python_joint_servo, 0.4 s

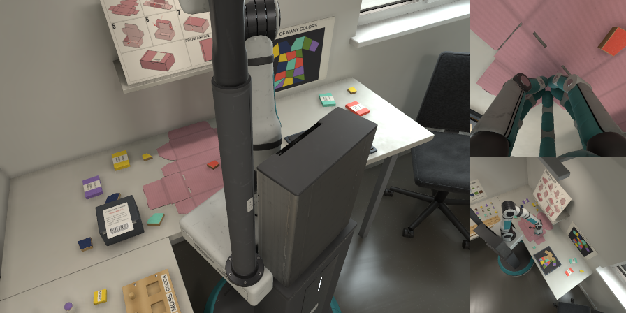R joints 35 9 140 1 31 -11, 333 -190 849, 0 1 -100, 90 -43 0, 10, tips 0 -12 147, 12 -4 147, 8 10 147, -8 11 147, -11 -4 148. Torso joints 619. Base. Camera -348 437 1688, 56 -48 -68, -69 -72 -6
arm.servo_j([0.619, 0.156, 2.449, 0.025, 0.538, -0.198])
arm.gripper.move(0.010)
arm.move_thumb(0.000, -0.012, 0.147)
arm.move_index(0.012, -0.004, 0.147)
arm.move_middle(0.008, 0.010, 0.147)
arm.move_ring(-0.008, 0.011, 0.147)
arm.move_little(-0.011, -0.004, 0.148)
torso.move(0.619)
base.move(0.000, 0.000, 0.000)

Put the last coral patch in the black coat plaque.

arm.servo_j([0.601, 0.149, 2.450, 0.023, 0.545, -0.170])
arm.gripper.move(0.009)
arm.move_thumb(0.000, -0.015, 0.147)
arm.move_index(0.015, -0.004, 0.146)
arm.move_middle(0.009, 0.012, 0.147)
arm.move_ring(-0.009, 0.012, 0.147)
arm.move_little(-0.014, -0.005, 0.147)
